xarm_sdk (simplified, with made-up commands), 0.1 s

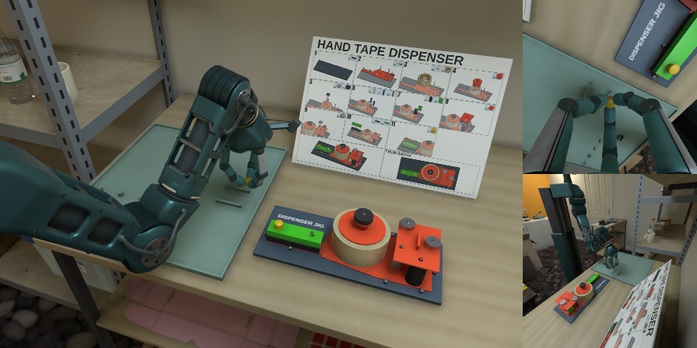R 389 -320 86, 0 0 -100, -89 46 0, 10, tips 0 -13 152, 12 7 152, -11 7 152. Base. Camera -248 -299 614, 77 -6 -63, -9 -100 -1
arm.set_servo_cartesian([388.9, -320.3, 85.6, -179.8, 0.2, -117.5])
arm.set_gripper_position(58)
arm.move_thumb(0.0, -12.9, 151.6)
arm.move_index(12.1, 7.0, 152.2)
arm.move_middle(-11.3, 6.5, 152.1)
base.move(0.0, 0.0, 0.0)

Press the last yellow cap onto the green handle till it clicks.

arm.set_servo_cartesian([339.5, -358.0, 85.6, -180.2, -0.2, -123.9])
arm.set_gripper_position(0)
arm.move_thumb(0.0, -0.4, 144.8)
arm.move_index(-5.0, -3.5, 141.1)
arm.move_middle(5.8, -2.9, 141.1)
